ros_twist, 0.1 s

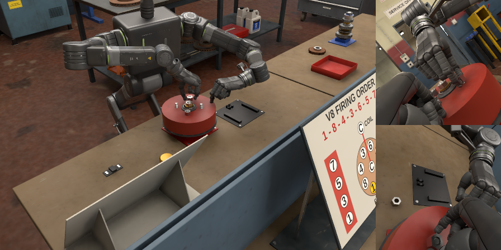R 448 -44 947, 0 -3 -100, 41 91 -3, 14, tips 15 26 124, 15 67 125, 7 43 69, -10 40 62, -22 39 56. L 515 23 938, -11 -58 -80, 17 79 -59, 0, tips 21 -44 81, 17 -49 124, 6 -44 74, -10 -40 66, -22 -39 60. Base. Camera 1424 -686 1639, -69 44 -58, 56 83 -3

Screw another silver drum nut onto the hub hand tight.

right_twist: {linear: {x: -0.006, y: -0.022, z: 0.002}, angular: {x: 0.04, y: -0.01, z: 0.00}}
right_gripper: {position: 0.014}
right_thumb: {thumb_x: 0.000, thumb_y: 0.000, thumb_z: 0.000}
right_index: {index_x: 0.000, index_y: 0.000, index_z: 0.000}
right_middle: {middle_x: 0.000, middle_y: 0.000, middle_z: 0.000}
right_ring: {ring_x: 0.000, ring_y: 0.000, ring_z: 0.000}
right_little: {little_x: 0.000, little_y: 0.000, little_z: 0.000}
left_twist: {linear: {x: -0.002, y: -0.004, z: -0.016}, angular: {x: 0.00, y: 0.00, z: 0.00}}
left_gripper: {position: 0.000}
left_thumb: {thumb_x: 0.000, thumb_y: 0.000, thumb_z: 0.000}
left_index: {index_x: 0.000, index_y: 0.000, index_z: 0.000}
left_middle: {middle_x: 0.000, middle_y: 0.000, middle_z: 0.000}
left_ring: {ring_x: 0.000, ring_y: 0.000, ring_z: 0.000}
left_little: {little_x: 0.000, little_y: 0.000, little_z: 0.000}
cmd_vel: {linear: {x: 0.000, y: 0.000}, angular: {z: 0.00}}
